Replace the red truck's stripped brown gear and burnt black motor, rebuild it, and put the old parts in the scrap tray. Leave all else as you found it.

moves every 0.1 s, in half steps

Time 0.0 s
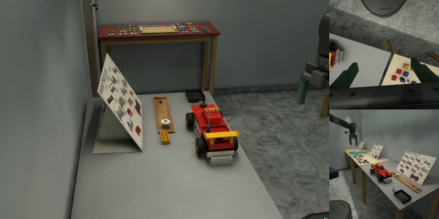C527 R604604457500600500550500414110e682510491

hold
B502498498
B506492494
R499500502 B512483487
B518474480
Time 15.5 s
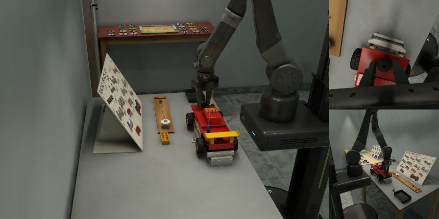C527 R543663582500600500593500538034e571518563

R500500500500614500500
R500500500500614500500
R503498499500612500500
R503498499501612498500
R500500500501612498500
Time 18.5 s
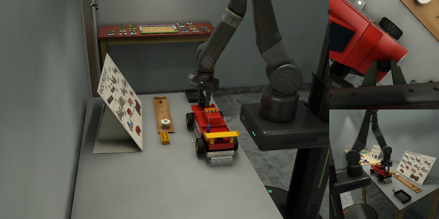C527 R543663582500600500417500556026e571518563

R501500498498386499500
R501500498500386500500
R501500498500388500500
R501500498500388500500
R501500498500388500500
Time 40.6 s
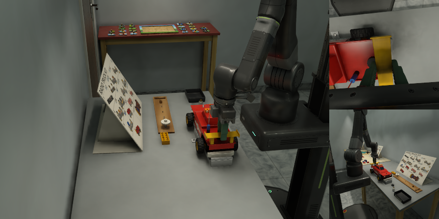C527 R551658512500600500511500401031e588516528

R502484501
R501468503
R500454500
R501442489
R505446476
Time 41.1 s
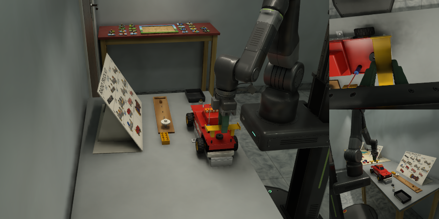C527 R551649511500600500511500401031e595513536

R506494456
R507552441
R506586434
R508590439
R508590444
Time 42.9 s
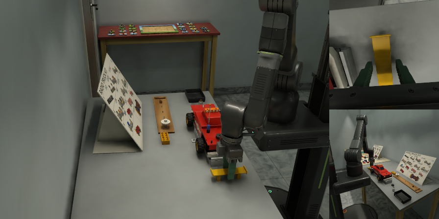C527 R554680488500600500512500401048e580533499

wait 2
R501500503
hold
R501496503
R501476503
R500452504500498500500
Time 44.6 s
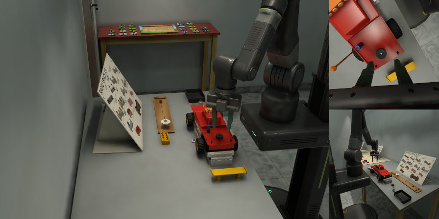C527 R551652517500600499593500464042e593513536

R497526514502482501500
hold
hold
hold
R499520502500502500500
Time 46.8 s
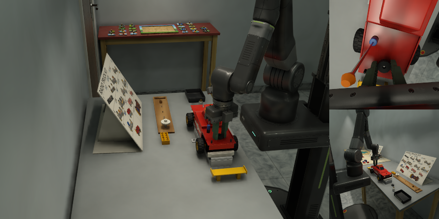C527 R550663519500600500590500544026e582518527

R502500501500408500500
R502500501500408500500
R502500501500410500500
R502500501500410500500
R502500501500414500510
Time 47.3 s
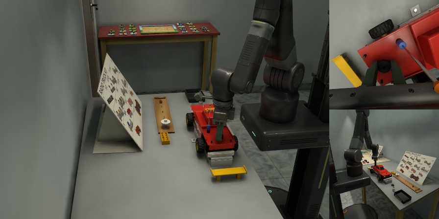C527 R550663519500600500519500598026e582518527

R504500502500442500507
hold
R502500501500520500500
R499500502500554500500
R499500502500582500500
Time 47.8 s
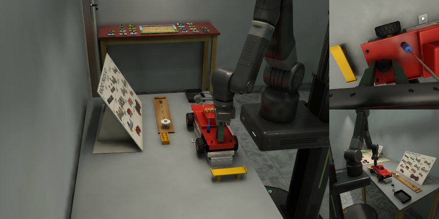C527 R550663519500600500512500599033e582518527

R502500501500602500500
R502498501500612500500
R500498500500612500500
R499500502500612500500
R501500503500612500500
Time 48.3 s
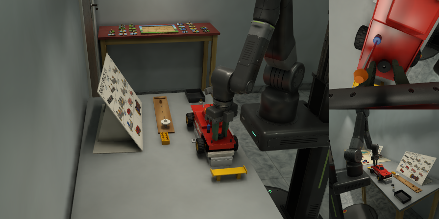C527 R550663519500600500584500554033e582518527

R502500501500612500500
R500498500500606500488
R500500500500572500500
hold
R502500501500482500500
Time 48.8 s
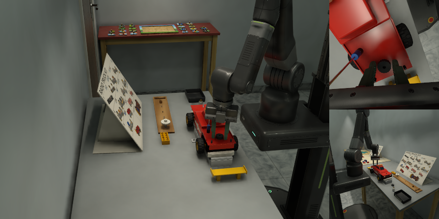C527 R550664519500600500596500474033e582519527

R501498503500446500500
R501498503500416500500
R501498503500398500500
R502498501500390500500
R502498501500388500500
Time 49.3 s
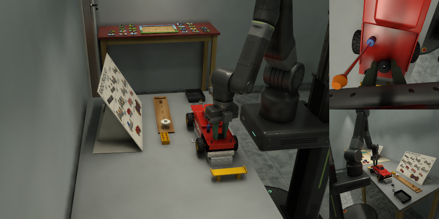C527 R550664519500600500593500538027e582518527

R500498500500386500500
R502498501500386500500
R502498501500388500500
R502498501500394500510
R501498503500430500507
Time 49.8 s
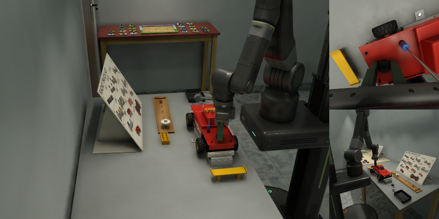C527 R550663519500600500515500599027e582518527

hold
R502498501500518500500
R502498501500552500500
R500498500500582500500
R499500502500602500500
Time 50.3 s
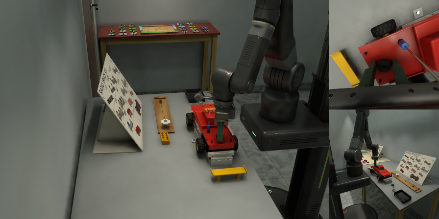C527 R550663519500600500528500596034e582518527

R499500502500612500500
R502500501500612500500
R502500501500612500500
R502500501500612500500
R499498502500614500500
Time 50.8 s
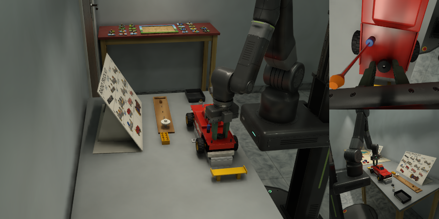C527 R550663519500600500597500526034e582518527

R499498502500606500488
R502500501500570500500
R502500501
R502500501500482500500
R499498502500448500500
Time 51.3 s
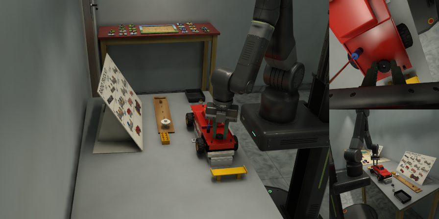C527 R550663519500600500597500476026e582518527

R499498502500418500500
R502498501498398499500
R502498501498388499500
R502498501500386500500
R500498500500388500500
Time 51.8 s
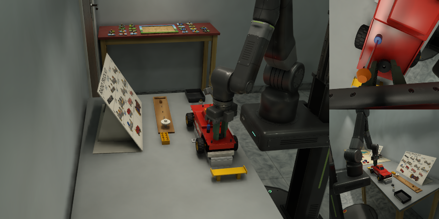C527 R550663519500600500576500565026e582518527

R499498502500388500500
R499498502500388500500
R502498501500394500510
R502498501500428500507
hold
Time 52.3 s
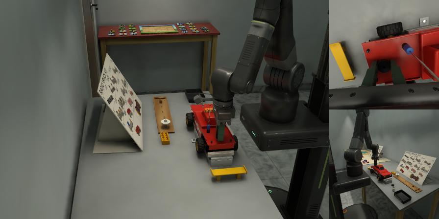C527 R550663519500600500496500600027e582518527

R501498503500518500500
R501500503500554500500
R502500501500584500500
R500500500500602500500
R500500500500610500500
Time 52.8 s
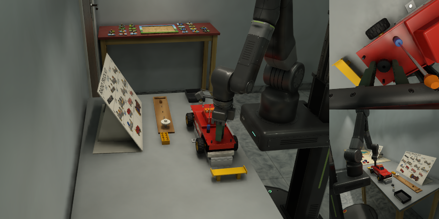C527 R550663519500600500547500588033e582518527

R499500502500612500500
R502498501500614500500
R502498501500614500500
R502500501500612500500
R499500502500604500488
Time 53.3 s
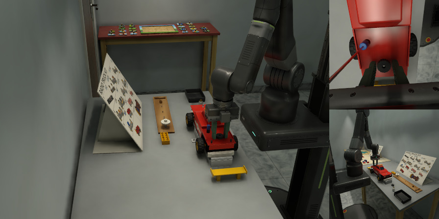C527 R550663519500600500600500505033e582518527

R499500502500570500500
R502500501500532500500
R502500501500510500500
hold
hold
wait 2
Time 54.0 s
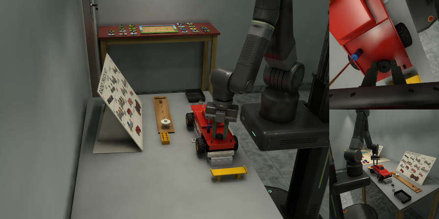C527 R550663519500600500596500472027e582518527

R502500501500472500500
R502500501500442500500
R502500501500416500500
R502500501500398500500
R502500501500390500500
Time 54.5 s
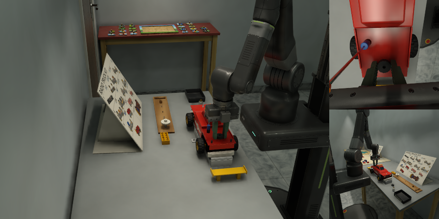C527 R550663519500600500598500518027e582518527

R500498500500388500500
R502500501500386500500
R502500501500386500500
R502500501500388500500
R501500503500394500510
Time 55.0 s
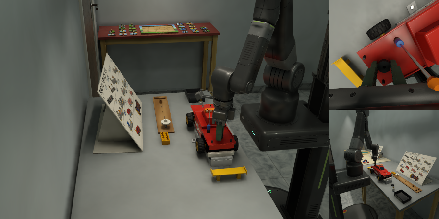C527 R550663519500600500534500594027e582518527

R501500503500430500507
hold
R502500501500518500500
R500498500500552500500
R500498500500582500500
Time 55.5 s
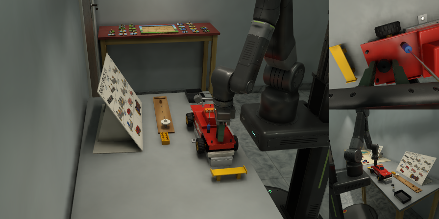C527 R550663519500600500511500599034e582518527

R499500502500602500500
R499500502500612500500
R502498501500614500500
R502498501500612500500
R502500501500612500500
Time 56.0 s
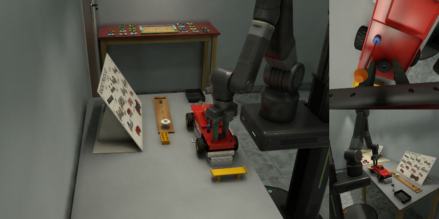C527 R550663519500600500589500545034e582518527

R500500500500612500500
R500500500500606500488
R499500502500570500500
R501500503
R502498501500482500500
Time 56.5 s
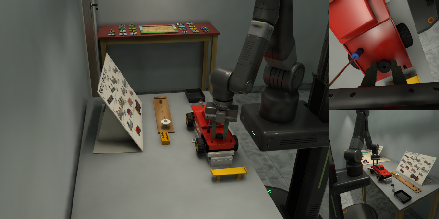C527 R550663519500600500597500474026e582518527

R502498501500448500500
R502498501500418500500
R500498500500398500500
R500498500500388500500
R500498500500388500500
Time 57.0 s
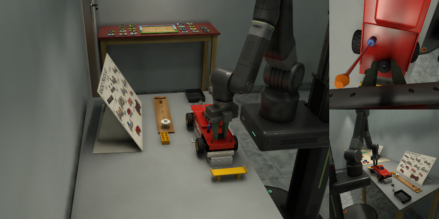C527 R550663519500600500588500547026e582518527

R502498501500388500500
R502498501500388500500
R501498503500386500500
R501498503500394500510
R501498503500430500507
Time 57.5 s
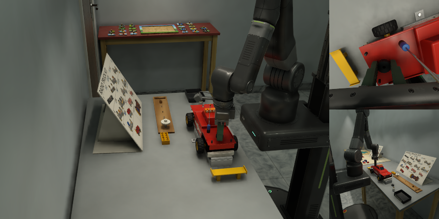C527 R550663519500600500506500600026e582518527

hold
R502498501500518500500
R500500500500552500500
R500500500500582500500
R499500502500602500500
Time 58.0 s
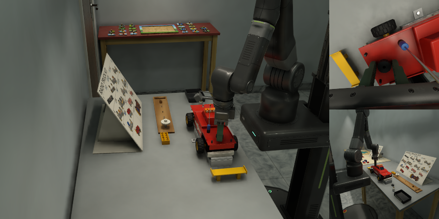C527 R550663519500600500519500598033e582518527

R501498503500612500500
R502500501500612500500
R502500501500612500500
R500500500500612500500
R500498500500614500500
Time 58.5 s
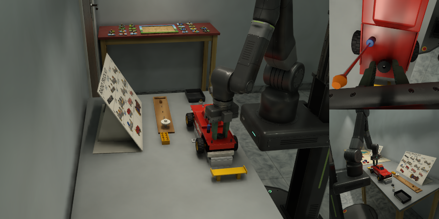C527 R550663519500600500597500526033e582518527

R502498501500606500488
R501500503500570500500
hold
R500500500500482500500
R500498500500448500500
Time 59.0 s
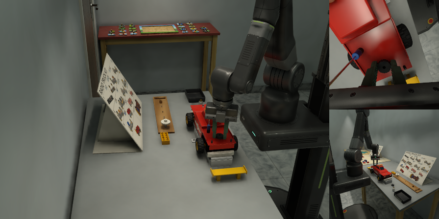C527 R550663519500600500598500480027e582518527

R500498500500418500500
R500498500500398500500
R502498501500388500500
R502498501498386499500
R502498501498388499500
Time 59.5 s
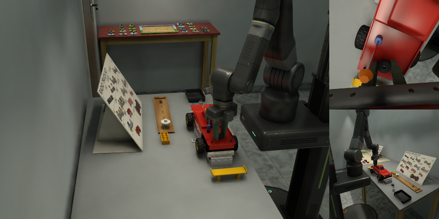C527 R550663519500600500583500556027e582518527

R502498501500388500500
R502498501500388500500
R502498501500394500510
R502498501500428500507
hold
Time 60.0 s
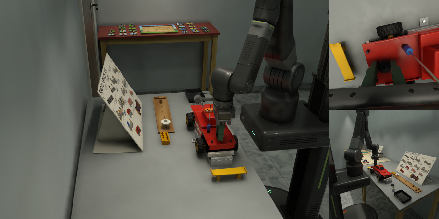C527 R550663519500600500496500600027e582518527

R501498503500518500500
R501498503500554500500
R502500501500584500500
R500500500500602500500
R500500500500610500500
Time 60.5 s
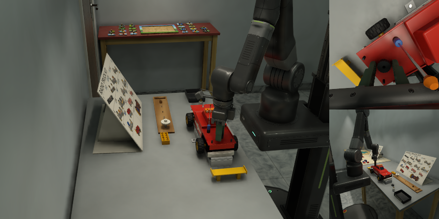C527 R550663519500600500547500588034e582518527

R499500502500612500500
R502498501500614500500
R502498501500614500500
R502500501500612500500
R499500502500604500488
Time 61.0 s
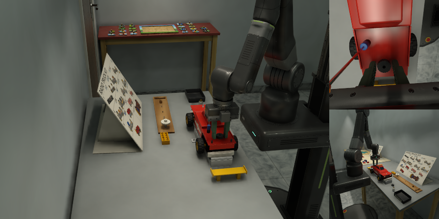C527 R550663519500600500600500505034e582518527

R499500502500570500500
R502498501500532500500
R502498501500510500500
hold
hold
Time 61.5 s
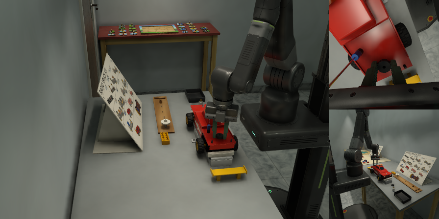C527 R550663519500600500596500472027e582518527

hold
hold
R500500500500472500500
R500500500500442500500
R500500500500416500500
R499500502500398500500
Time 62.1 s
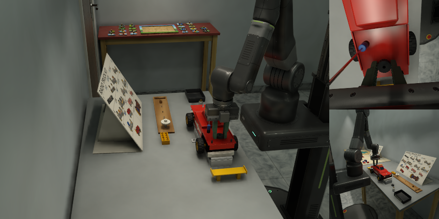C527 R550663519500600500600500508027e582518527

R499500502500390500500
R502500501500388500500
R502500501500386500500
R502500501500386500500
R502500501500388500500
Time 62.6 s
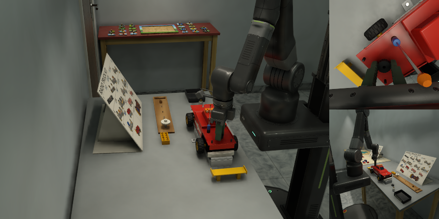C527 R550663519500600500534500594027e583518527

R502500501500396500510
R501500503500430500507
hold
R501500503500518500500
R500498500500552500500
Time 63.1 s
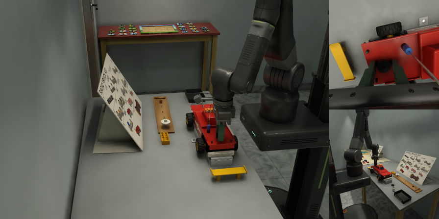C527 R550663519500600500505500600034e583518527

R500498500500582500500
R500500500500602500500
R502500501500612500500
R502500501500612500500
R501498503500612500500
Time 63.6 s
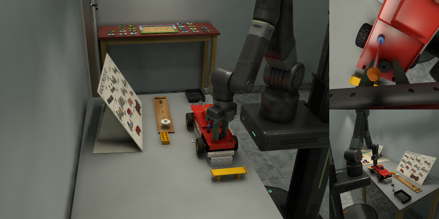C527 R550663519500600500584500554034e583518527

R499498502500612500500
R500500500500614500500
R500500500500606500488
R502500501500570500500
hold
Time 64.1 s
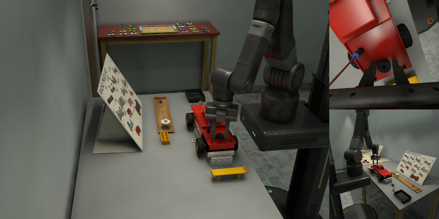C527 R550663519500600500597500474034e582518527

R502498501500482500500
R499498502500448500500
R499498502500418500500
R500498500500398500500
R502498501500388500500
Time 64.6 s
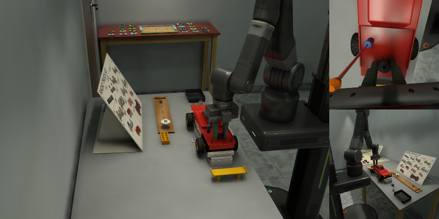C527 R550663519500600500593500538026e582518527

R502498501500386500500
R502498501500388500500
R502498501500388500500
R502498501498388499500
R501498503498394499510
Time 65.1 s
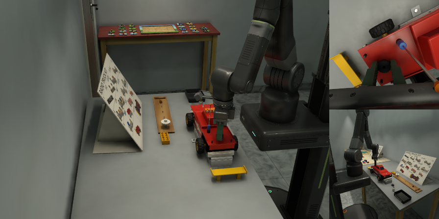C527 R550663519500600500525500597026e583518527

R501498503500428500507
hold
R500498500500518500500
R500498500500554500500
R500500500500584500500
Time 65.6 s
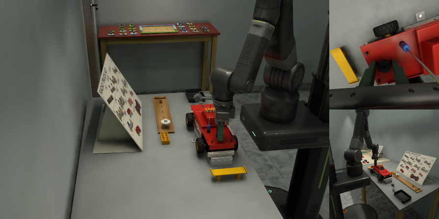C527 R550663519500600500519500598033e583518527

R502500501499602502500
R501500503499610502500
R501500503500612500500
R500500500500614500500
R500498500500614500500
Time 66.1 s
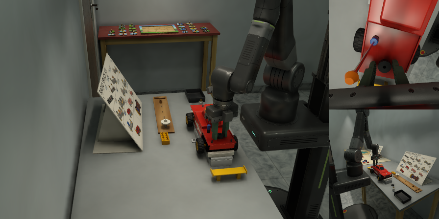C527 R550663519500600500594500535033e583518527

R502498501500612500500
R501500503500604500488
R502500501500570500500
hold
R500498500500482500500
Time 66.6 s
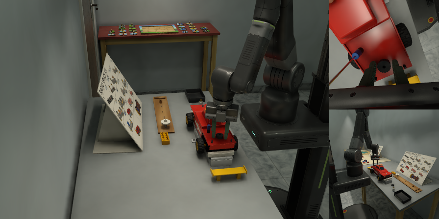C527 R550663519500600500597500476033e583518527

R499500502500448500500
R501500503500418500500
R502500501500398500500
R500498500500390500500
R500498500500388500500
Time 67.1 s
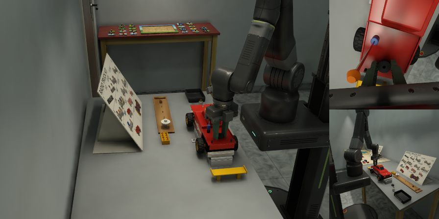C527 R550663519500600500583500556027e583518527

R499498502500386500500
R501498503500386500500
R502498501500388500500
R502498501500394500510
R500498500500430500507
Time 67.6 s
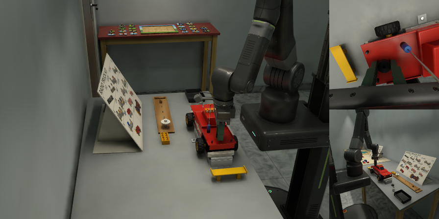C527 R550663519500600500499500600027e583518527

hold
R499498502500518500500
R501500503500552500500
R502500501500582500500
R502500501500602500500
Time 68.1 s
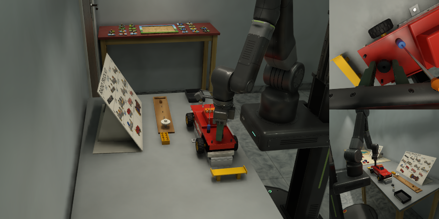C527 R550663519500600500537500593034e583518527

R502500501500612500500
R501500503500614500500
R499498502500612500500
R500498500500612500500
R500500500500612500500
